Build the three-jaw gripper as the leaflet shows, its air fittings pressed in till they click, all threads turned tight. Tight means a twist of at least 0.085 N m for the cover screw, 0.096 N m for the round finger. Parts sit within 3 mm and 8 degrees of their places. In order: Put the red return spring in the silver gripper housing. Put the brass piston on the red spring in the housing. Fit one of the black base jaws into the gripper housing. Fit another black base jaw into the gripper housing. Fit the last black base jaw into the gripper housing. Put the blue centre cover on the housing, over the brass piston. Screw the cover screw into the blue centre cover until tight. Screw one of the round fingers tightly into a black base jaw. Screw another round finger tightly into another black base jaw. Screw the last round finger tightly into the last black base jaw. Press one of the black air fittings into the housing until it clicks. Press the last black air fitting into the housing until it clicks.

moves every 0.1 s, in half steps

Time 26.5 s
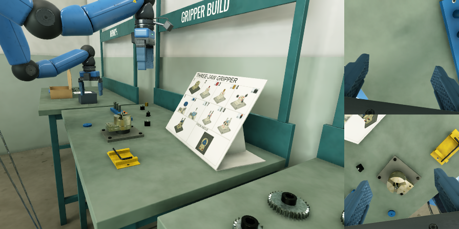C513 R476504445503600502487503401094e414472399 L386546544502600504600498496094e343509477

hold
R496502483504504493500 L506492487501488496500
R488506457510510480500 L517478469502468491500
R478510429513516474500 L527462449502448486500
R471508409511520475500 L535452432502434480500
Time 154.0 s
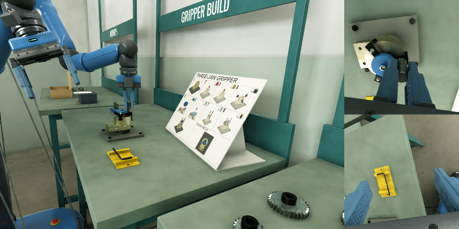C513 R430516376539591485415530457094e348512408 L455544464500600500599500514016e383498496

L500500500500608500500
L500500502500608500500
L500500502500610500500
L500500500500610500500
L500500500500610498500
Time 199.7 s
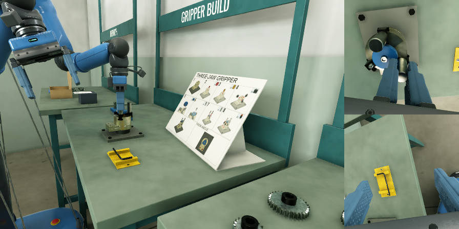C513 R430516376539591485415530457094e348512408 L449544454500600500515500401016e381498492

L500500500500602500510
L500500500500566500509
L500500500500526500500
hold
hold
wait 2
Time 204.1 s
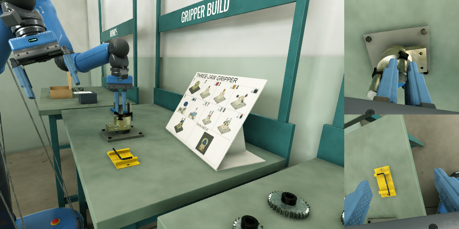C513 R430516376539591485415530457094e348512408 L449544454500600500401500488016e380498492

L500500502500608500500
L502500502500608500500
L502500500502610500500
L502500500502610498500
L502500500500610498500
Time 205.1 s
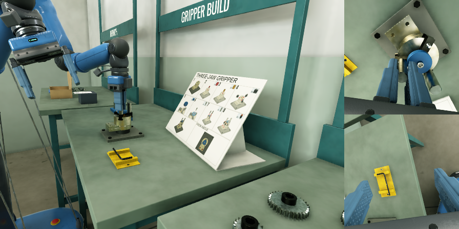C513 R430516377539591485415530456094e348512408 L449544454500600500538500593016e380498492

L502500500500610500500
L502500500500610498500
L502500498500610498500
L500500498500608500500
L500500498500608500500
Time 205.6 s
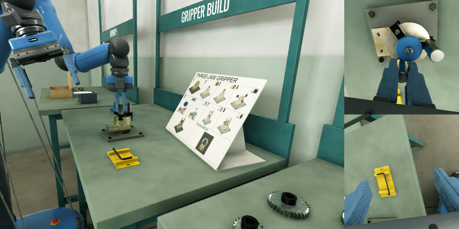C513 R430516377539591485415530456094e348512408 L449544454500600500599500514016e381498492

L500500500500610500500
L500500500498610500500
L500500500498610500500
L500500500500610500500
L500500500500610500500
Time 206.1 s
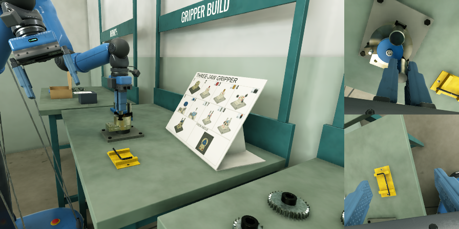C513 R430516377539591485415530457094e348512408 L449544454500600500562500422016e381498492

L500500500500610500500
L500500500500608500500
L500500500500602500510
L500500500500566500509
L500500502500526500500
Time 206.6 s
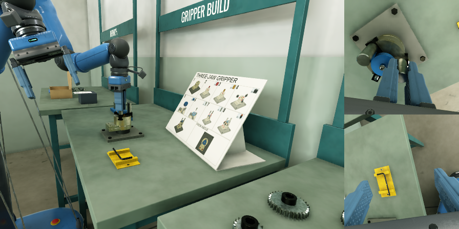C513 R430516376539591485415530457094e348512408 L449544454500600500477500403016e381498492

hold
hold
hold
hold
hold
L498498500500454500500
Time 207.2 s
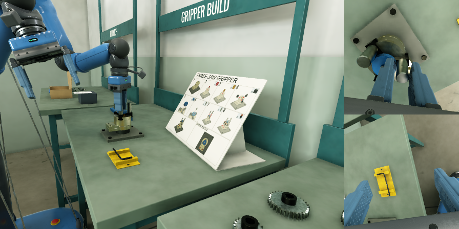C513 R430516376539591485415530457094e348512408 L449544454500600500479500402025e381498492

L500498500500408500500
L500500498500392500500
L500500498500392500500
L500500500500390498500
L500498500500390498500
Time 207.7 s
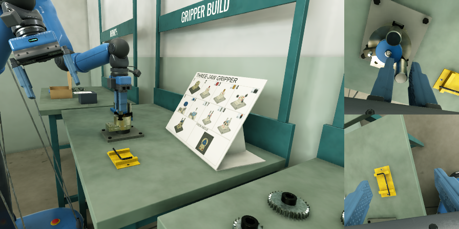C513 R430516376539591485415530457094e348512408 L450544454500600500573500432025e381498492

L498498500500392500500
L500500500500392500500
L500500500500390500500
L500500500500390500500
L500498500500390500500
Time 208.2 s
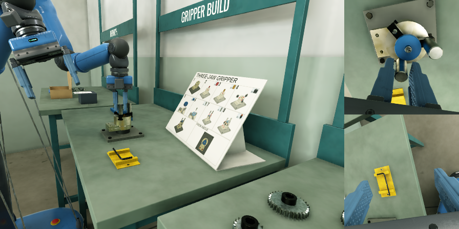C513 R430516376539591485415530457094e348512408 L449544453500600500596500528025e381498492

L500498502500390500500
L500498502500390500500
L500500500500390500500
L500500500500392500500
L500500500500392500500
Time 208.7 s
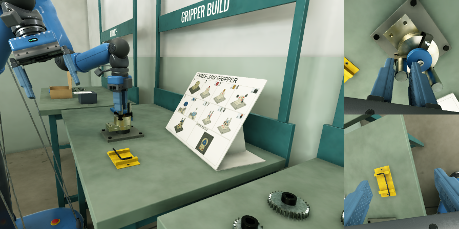C513 R430516377539591485415530457094e348512408 L449544454500600500525500597025e381498492

L500500500500390500500
L500498500500390498500
L500498500500390498500
L498500500498390500500
L500500500498392500500
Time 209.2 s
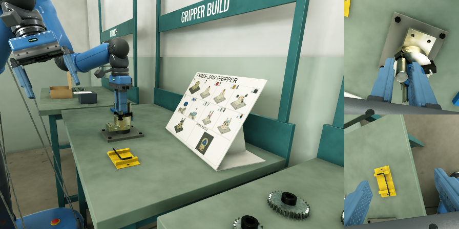C513 R430516376539591485415530457094e348512408 L449544454500600500428500570025e381498492

L500500502500392500500
L500498500500390500500
L498498500500390500500
L498500500500390500500
L500500500500398500475
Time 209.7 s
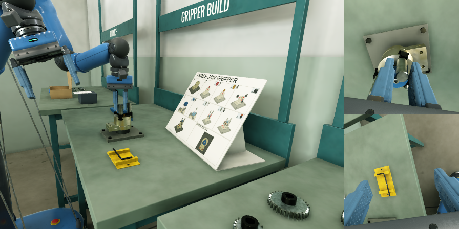C513 R430516376539591485415530457094e348512408 L449544454500600500403500474025e381498492

L500500500500436500500
L500500500500474500500
hold
hold
hold
hold
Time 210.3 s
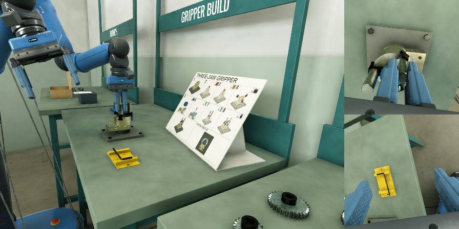C513 R430516376539591485415530457094e348512408 L449544454500600500411500455016e381498492

hold
L500498500500546500500
L500498500500592500500
L500498500500608500500
L500498500500610500500
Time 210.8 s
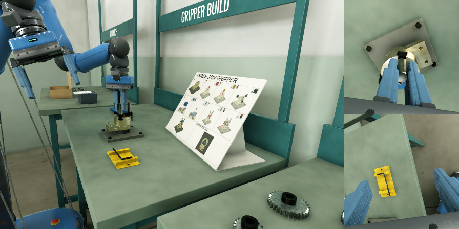C513 R430516376539591485415530457094e348512408 L449544454500600500402500519016e381498492

L502498500500610500500
L502498500500608500500
L502498500500608500500
L500498500500610498500
L500498500500610498500
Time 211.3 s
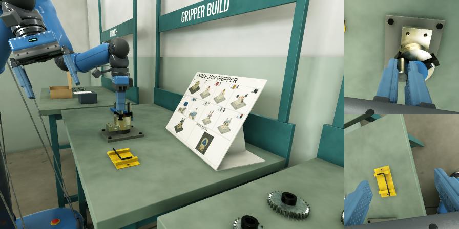C513 R430516376539591485415530457094e348512408 L449544454500600500466500594016e381498492

L500498500500610500500
L502498500500610500500
L502498500500610500500
L500498500500610500500
L500498500500610500500
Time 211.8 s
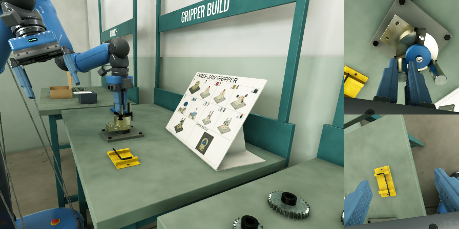C513 R430516376539591485415530457094e348512408 L449544454500600500565500576016e381498492

L500498500500608500500
L500498500500608500500
L502498500498610498500
L500498500498612498500
L500498500500610500500
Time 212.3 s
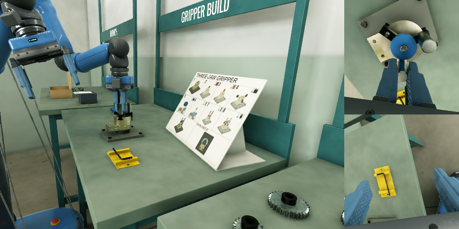C513 R430516376539591485415530457094e348512408 L449544454500600500599500484016e380498492

L500498500502612500500
L502498500500612500500
L502498500498610500500
L500498500498610498500
L500500500500612498500
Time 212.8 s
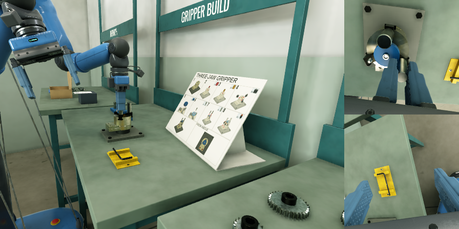C513 R430516377539591485415530456094e348512408 L449544454500600500536500407017e381498492

L500500500500612500500
L498500500500604500510
L498500500500568500508
L498500500500528500500
hold
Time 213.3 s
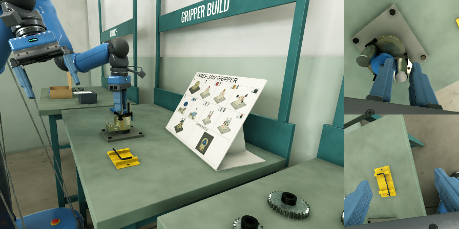C513 R430516376539591485415530457094e348512408 L449544454500600500475500403026e380498492

hold
hold
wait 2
L499468504
L498440512500492500506
L487448542498464498500
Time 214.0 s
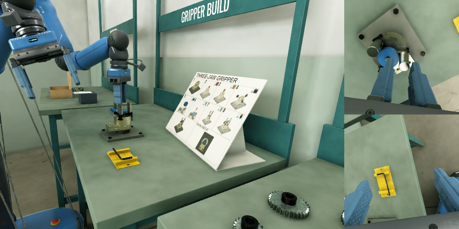C513 R430516376539591485415530457094e348512408 L449536456501600500481500402025e381498492

L474476576498438498500
L468498596496426497500
L470512600495422495500
L467518602496420497500
L468520600498420500500
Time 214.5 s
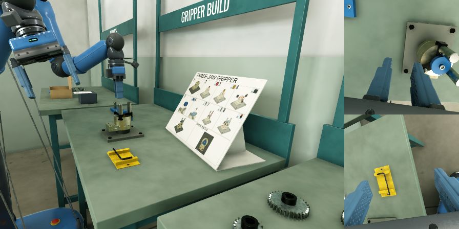C513 R430516377539591485415530456094e348512408 L440537482505600498550495414031e368506505

L468520598500420502500
L468518598500422502500
L468518600499422504500
L466520599499422504500
L466518599499420506500
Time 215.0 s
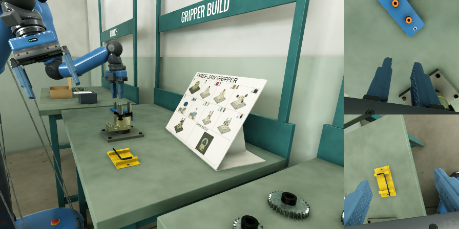C513 R430516376539591485415530457094e348512408 L431543509503600499596497472031e355510514

L466518597501420506500
L468518598501422504500
L468518598502422502500
L468520600502422502500
L468518600500422502500
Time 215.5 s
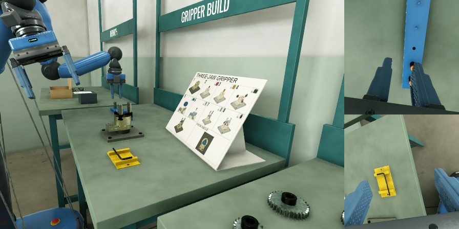C513 R430516376539591485415530457094e348512408 L422548537500600500589500546031e348511518

L468518600500420500500
L468520598502422500500
L470520598502422500500
L470518596502424500500
L477524573502442500500
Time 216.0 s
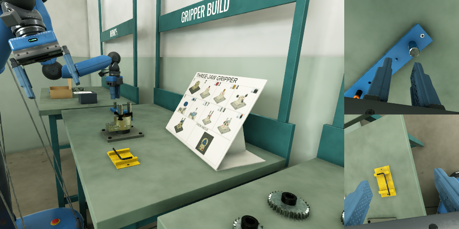C513 R430516377539591485415530456094e348512408 L413553563500600499535500594031e347511521

L487528546502464500500
L495518524502484500500
L499506506502496500500
L500500500
hold
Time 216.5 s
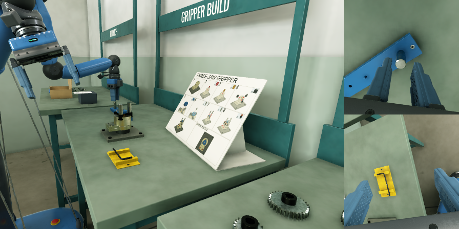C513 R430516376539591485415530457094e348512408 L412557567500600500524500597031e347511522

hold
hold
L500516500
L500530500
L498534500
L498532500
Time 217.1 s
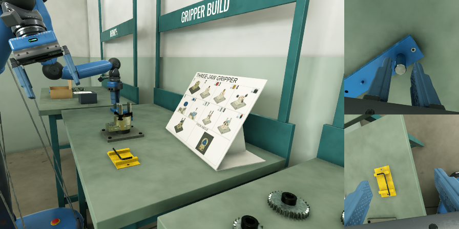C513 R430516377539591485415530457094e348512408 L412562567500600500525500597031e347511521

L498520498
hold
L500500500
L500498500500500500469
hold
hold
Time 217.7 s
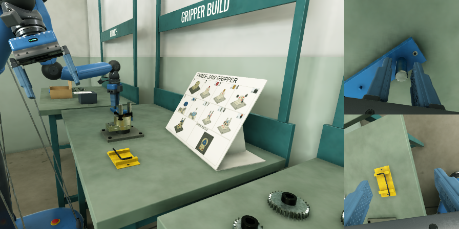C513 R430516377539591485415530457094e348512408 L412564567500600500525500597029e346511521

hold
hold
L500500502
hold
hold
L501472496500496500500
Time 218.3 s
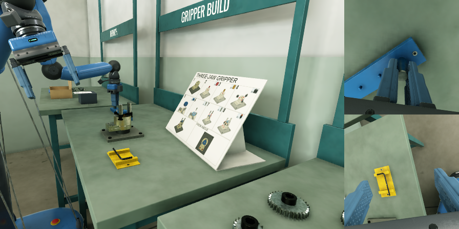C513 R430516376539591485415530457094e348512408 L412564567500600500524500597016e347511521

L505446485500488500500
L514450452500464500500
L524466419500440500500
L528476404498430500500
L528480402498428500500
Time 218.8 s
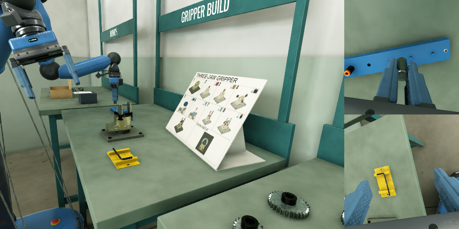C513 R430516376539591485415530457094e348512408 L417553549500600501478499598016e345512519

L528484402498428500500
L530484402498426500500
L530484404498426500500
L528482402498426500500
L530482402498428500500
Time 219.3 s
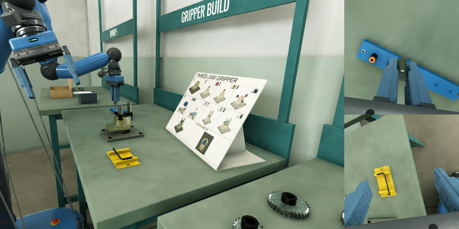C513 R430516377539591485415530456094e348512408 L425548522500600501420500561016e348511517

L530482402498428500500
L530482402498426500500
L530482400500426500500
L530484400500426500500
L528484402498426500500
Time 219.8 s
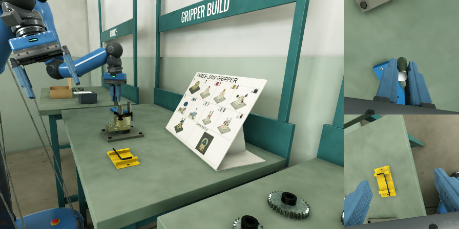C513 R430516377539591485415530457094e348512408 L433544495500600501400500495016e358510512

L530482402498426500500
L530482402498428500500
L530482402500428498500
L527484406500430498500
L521494427498444500500
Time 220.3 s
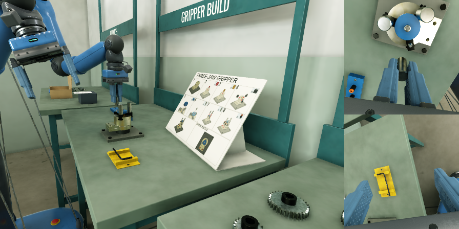C513 R430516376539591485415530457094e348512408 L441540469500600501424501435016e371505502

L514506452498462500500
L507508477498480500500
L501502494
hold
hold
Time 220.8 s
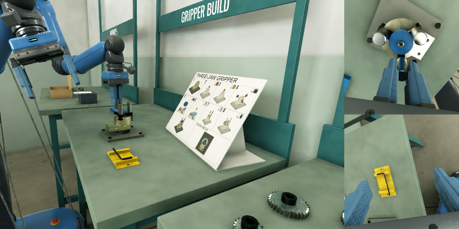C513 R430516377539591485415530456094e348512408 L442541465500600500434500425016e373503499

L500500500
L502504500
L502506500
L500508500
L500508500
